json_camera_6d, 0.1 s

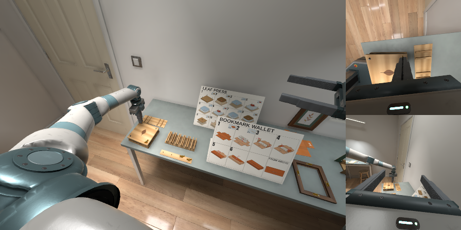R 375 -89 462, -78 -36 51, 62 -55 56, 128. L -234 44 1042, 1 72 69, 29 -67 69, 2. Base. Camera 834, 0 -72 -70
{"right": {"position": [0.375, -0.089, 0.462], "rotation": [-0.082, -0.753, -0.653, 0.623, -0.550, 0.556], "gripper": 0.128}, "left": {"position": [-0.234, 0.044, 1.042], "rotation": [-0.958, -0.193, 0.210, 0.285, -0.667, 0.688], "gripper": 0.002}, "base": [0.000, 0.000, 0.000]}

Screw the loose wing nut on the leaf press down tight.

{"right": {"position": [0.375, -0.089, 0.462], "rotation": [-0.081, -0.752, -0.654, 0.623, -0.551, 0.556], "gripper": 0.128}, "left": {"position": [-0.236, 0.043, 1.043], "rotation": [-0.641, -0.533, 0.553, 0.768, -0.450, 0.456], "gripper": 0.000}, "base": [0.000, 0.000, 0.000]}
